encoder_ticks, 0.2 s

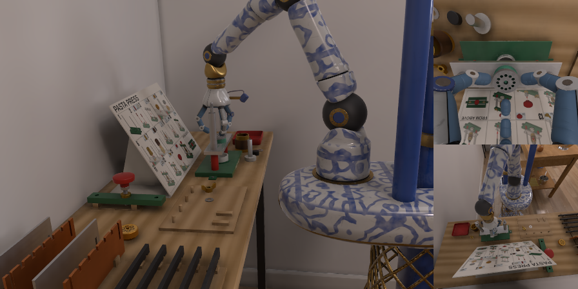R joints 22 19 -9 108 4 53 -91, 432 -211 915, 1 -1 -100, 53 85 0, 53, tips 0 -34 135, 30 18 136, -30 17 135. Torso joints 461. Base. Camera 207 1108 1273, 17 -94 -29, -99 -16 -5
2300,2263,1947,3272,2089,2653,1016,53,0,-34,135,30,18,136,-30,17,135,461,0,0,2048

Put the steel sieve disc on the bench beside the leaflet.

2301,2274,1949,3283,2092,2630,1014,52,0,-34,135,30,18,136,-30,17,135,461,0,0,2048
